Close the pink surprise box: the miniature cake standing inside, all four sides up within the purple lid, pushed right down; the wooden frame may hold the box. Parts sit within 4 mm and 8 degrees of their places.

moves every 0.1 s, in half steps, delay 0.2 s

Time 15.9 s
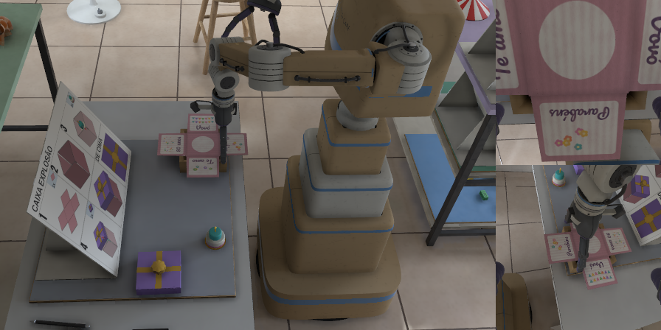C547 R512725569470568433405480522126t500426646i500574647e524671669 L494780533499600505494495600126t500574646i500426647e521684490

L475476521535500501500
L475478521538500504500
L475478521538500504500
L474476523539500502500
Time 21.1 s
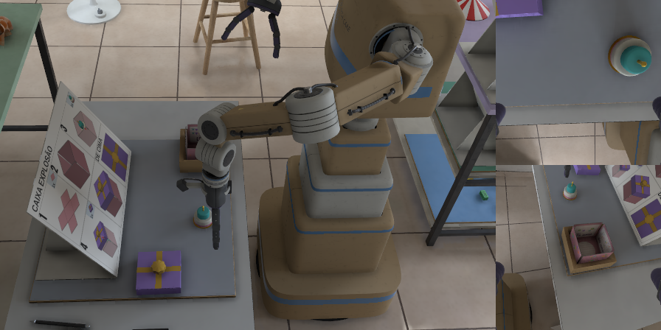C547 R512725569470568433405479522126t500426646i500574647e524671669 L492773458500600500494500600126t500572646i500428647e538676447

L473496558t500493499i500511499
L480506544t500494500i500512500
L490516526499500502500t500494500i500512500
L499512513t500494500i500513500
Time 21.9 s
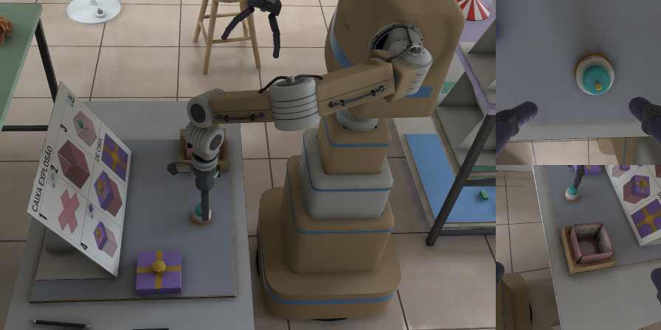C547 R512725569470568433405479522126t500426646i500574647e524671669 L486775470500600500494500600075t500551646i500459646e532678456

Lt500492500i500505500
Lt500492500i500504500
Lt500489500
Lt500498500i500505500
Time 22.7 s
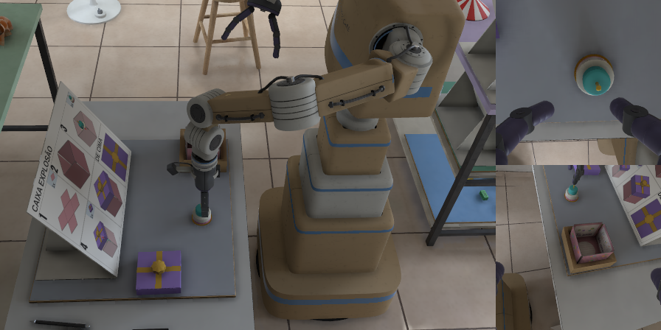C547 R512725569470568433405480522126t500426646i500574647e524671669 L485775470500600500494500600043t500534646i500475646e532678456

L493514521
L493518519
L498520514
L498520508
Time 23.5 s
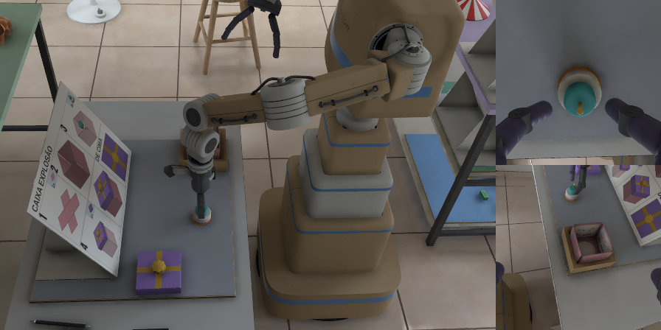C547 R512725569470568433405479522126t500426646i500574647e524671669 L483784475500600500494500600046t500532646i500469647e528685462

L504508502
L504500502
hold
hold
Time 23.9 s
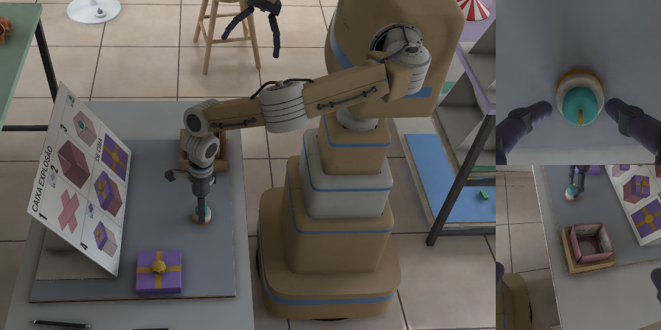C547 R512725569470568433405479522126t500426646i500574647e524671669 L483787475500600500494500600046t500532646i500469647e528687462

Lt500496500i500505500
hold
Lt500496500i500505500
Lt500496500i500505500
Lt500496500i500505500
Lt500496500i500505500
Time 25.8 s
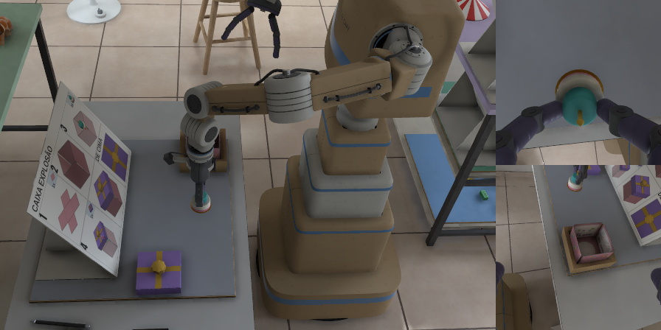C547 R512725569470568433405479522126t500426646i500574647e524671669 L483769477499600500510500600026t500523645i500480646e530674460

L499462592501534498500
L499482603500530500500
L498492609500530500500
L499496607501530498500
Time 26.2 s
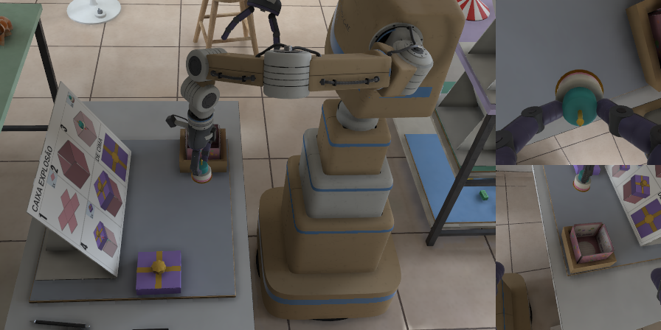C547 R512725569470568433405480522126t500426646i500574647e524671669 L482760495500600500535500594026t500523645i500480646e526668470

L499498607501530498500
L498498605502528501500
L499500598502526501500
L501504580500524500500
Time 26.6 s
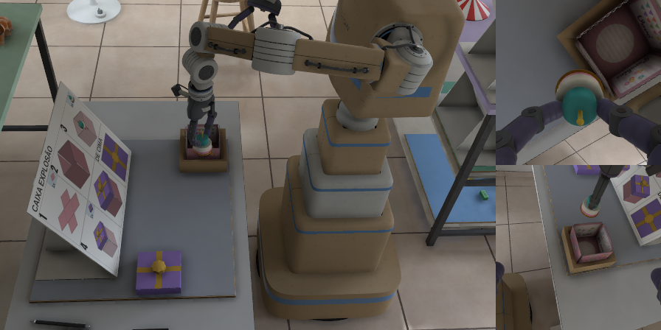C547 R512725569470568433405480522126t500426646i500574647e524671669 L481760519501600500555500584026t500523645i500480646e522669489

L501512551499518502500
L502512525501512503500
L503504508
hold
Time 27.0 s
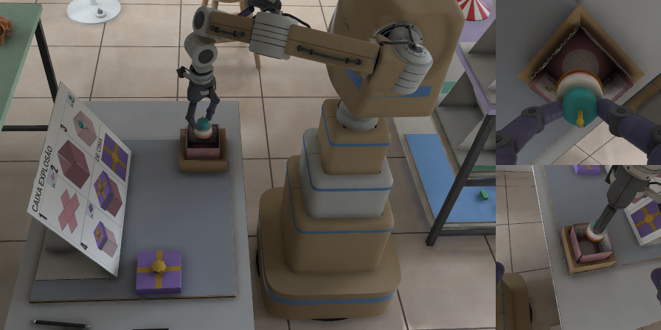C547 R512725570470568433405480522126t500426646i500574647e524671669 L481763532500600500566500575026t500523645i500480646e522671501

hold
hold
hold
hold
L503498495
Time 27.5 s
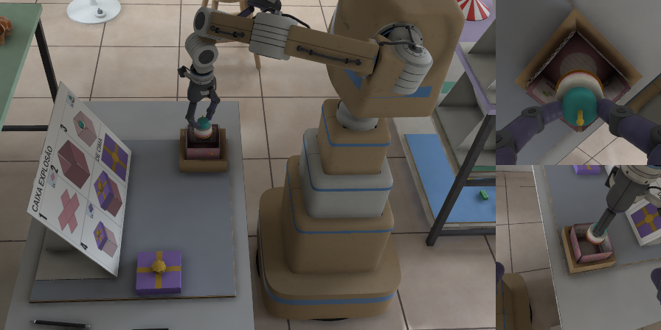C547 R512725569470568433405480522126t500426646i500574647e524671669 L481763532500600500567500575026t500523645i500480646e522671501

hold
hold
hold
L503514497
L504534495
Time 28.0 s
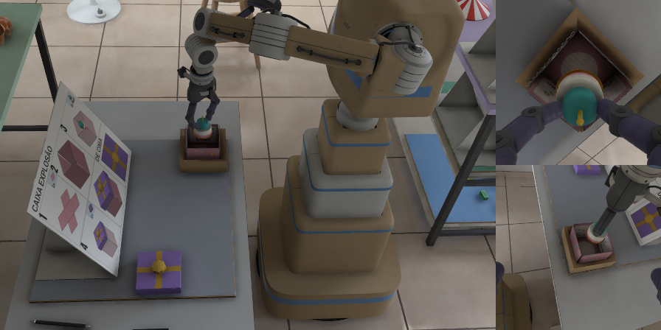C547 R512725569470568433405480522126t500426646i500574647e524671669 L481763532500600500567500575026t500523645i500480646e522671501

L503546497
L503550499
L504554500
L505554498
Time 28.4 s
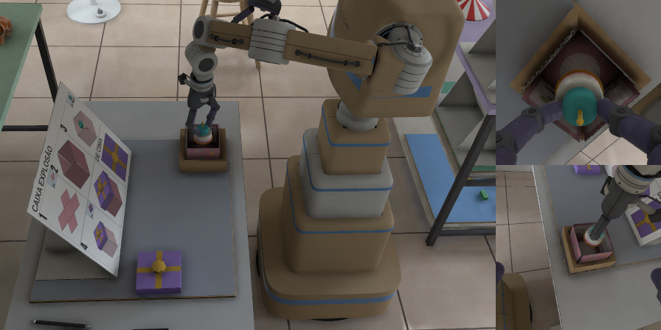C547 R512725569470568433405480522126t500426646i500574647e524671669 L481771531500600500567500575026t500523645i500480646e522678502

L503546497
L503536497
L503526499
L503518499
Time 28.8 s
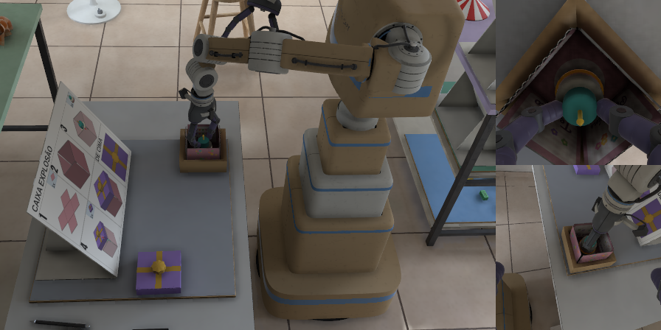C547 R512725569470568433405480522126t500426646i500574647e524671669 L481783531500600500566500575026t500523645i500480646e522686504

L503508499
hold
hold
Lt500492498i500511497
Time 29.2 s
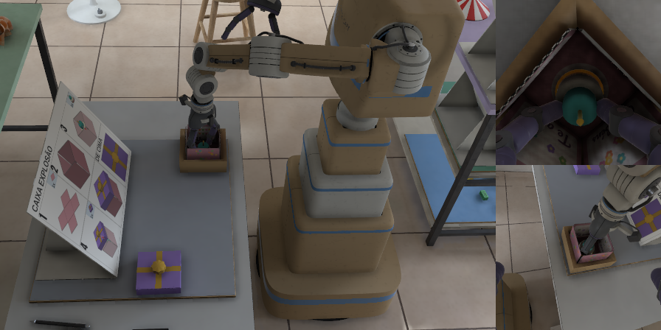C547 R512725569470568433405479522126t500426646i500574647e524671669 L481787532500600500567500575026t500523645i500480646e522688505

Lt500497499i500504499
Lt500501500i500499500
Lt500503500i500497500
Lt500504500i500497500
hold
Lt500501500i500496500
hold
L505494498i500497500
L505482498
L503466497t500501500
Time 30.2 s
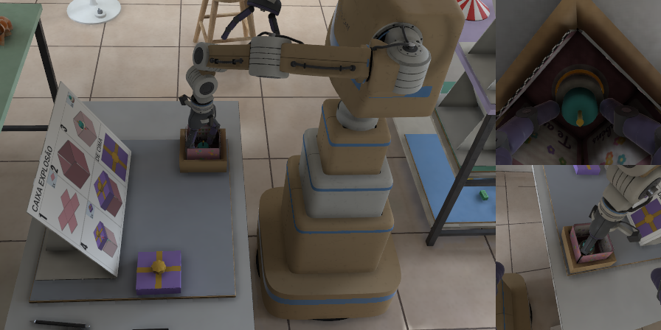C547 R512725569470568433405480522126t500426646i500574647e524671669 L481787532500600500567500575036t500527645i500475646e522688505

L503446497
L503430493500498500500
L499436469501494503500
L498450442503488508500
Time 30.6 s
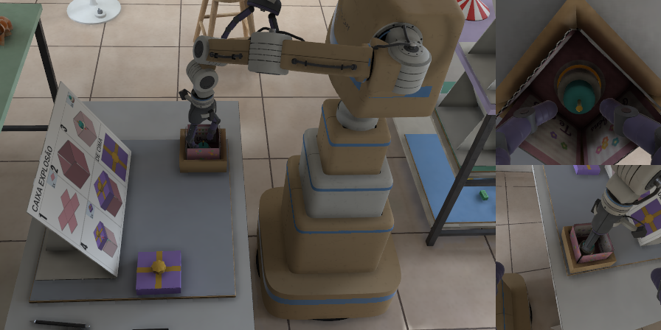C547 R512725569470568433405480522126t500426646i500574647e524671669 L481778532500600500566500575037t500528646i500474646e521680502

L495474416505482513500
L492492402506478516500
L492500397506478516500
L492500397506478516500
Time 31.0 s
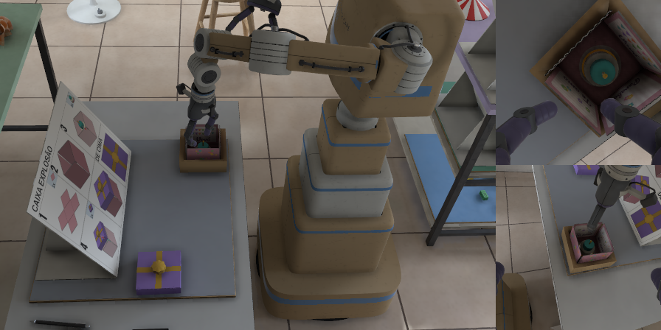C547 R512725569470568433405480522126t500426646i500574647e524671669 L479770518491600502558503581038t500528646i500474646e523674481

L491500399506478516500
L490500397507476519500
L490500397507478519500
L491500399505478518500
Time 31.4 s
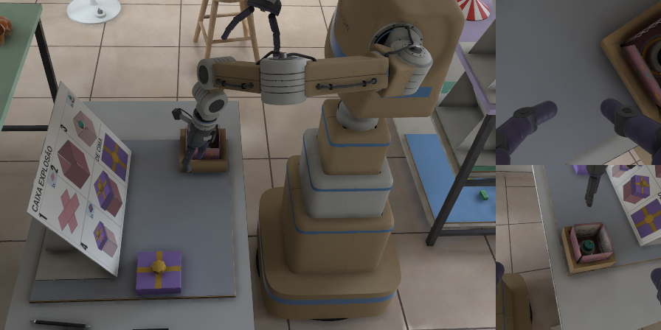C547 R512725569470568433405480522126t500426646i500574647e524671669 L476770495478598504542505590038t500528646i500474646e530674460

L492502397505476518500
L491502399505478518500
L490500401505478518500
L491500399505476518500
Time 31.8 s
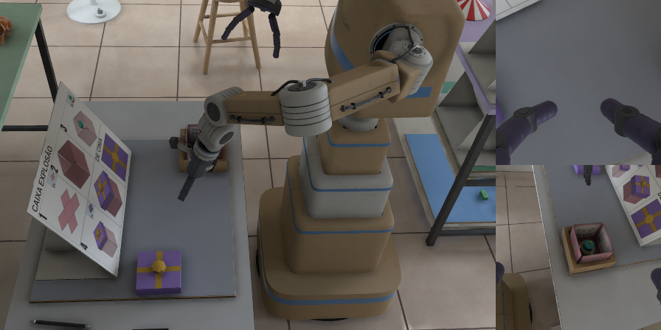C547 R512725569470568433405479522126t500426646i500574647e524671669 L473771472465594504525505597038t500528646i500473646e540677445

L490500401505478518500
L490500401505478518500
L491500405505478518500
L491500414505480518500
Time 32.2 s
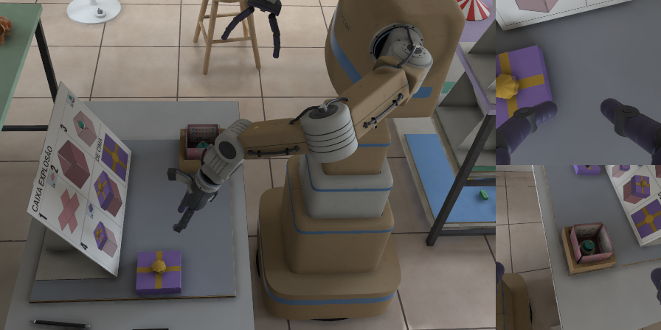C547 R512725569470568433405479522126t500426646i500574647e524671669 L470772450453588501508503600038t500528646i500473646e550681435

L493498433502484514500
L497496454502490510500
L499496478
L502496496499498502500
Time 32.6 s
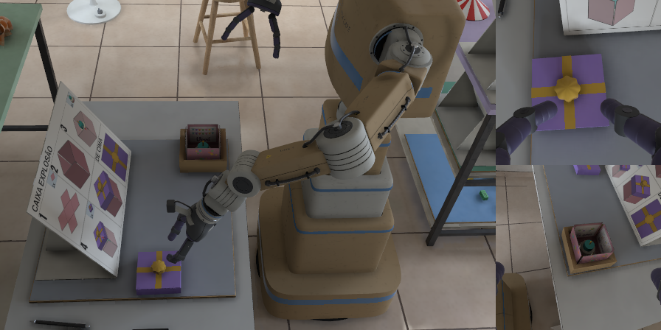C547 R512725569470568433405479522126t500426646i500574647e524671669 L468772432444583497494500600038t500528646i500473646e555684432

hold
hold
hold
hold
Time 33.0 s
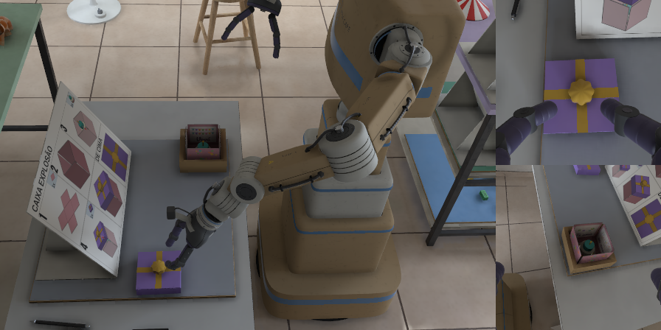C547 R512725569470568433405480522126t500426646i500574647e524671669 L468772431443582496493500600038t500528646i500473646e556685431

L501496503
L501496507
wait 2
L497502501t500503500i500496500
L493510501t500515500i500485500
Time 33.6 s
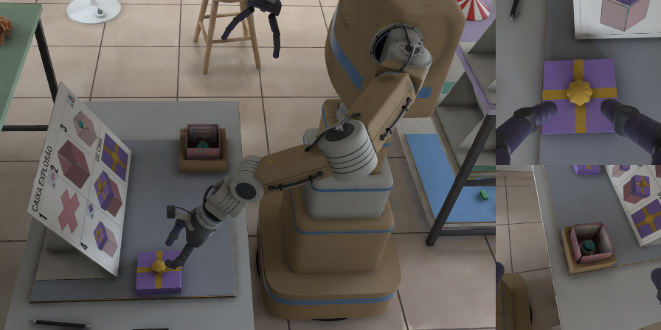C547 R512725569470568433405479522126t500426646i500574647e524671669 L468772431443582496493500600038t500528646i500473646e556685432

L490518502t500526500i500473500
L488522501t500534500i500464500
L486530502t500534500i500468500
L484534501499500502500t500520501i500479500
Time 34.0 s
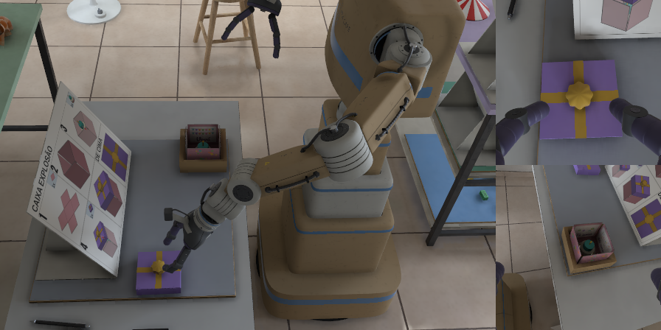C547 R512725569470568433405479522126t500426646i500574647e524671669 L465776431443582496493500600073t500546646i500456647e552687434

L488534501t500510500i500487499
L493530501t500504499
L497526503t500503499
L499520502
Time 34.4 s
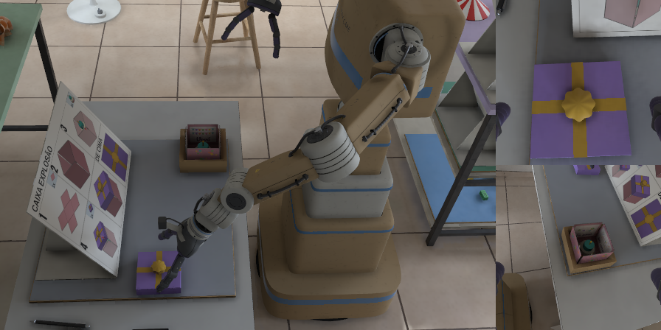C547 R512725569470568433405479522126t500426646i500574647e524671669 L462784431443582496493500600126t500573647i500428647e548693438

L499518502t500500501
L499516502t500499500
L499512502t500499500
L501508503
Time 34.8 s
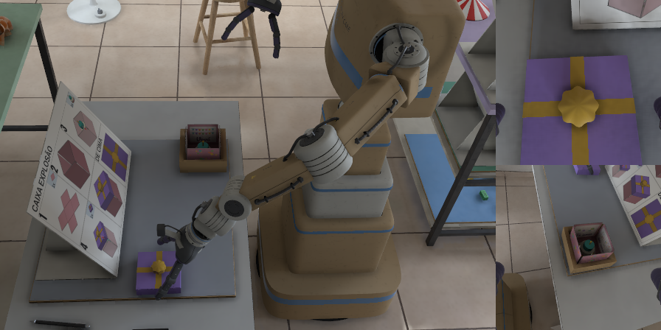C547 R512725569470568433405479522126t500426646i500574647e524671669 L461790431443582496493500600126t500575646i500426646e546697441

L501502503
hold
hold
L504496502
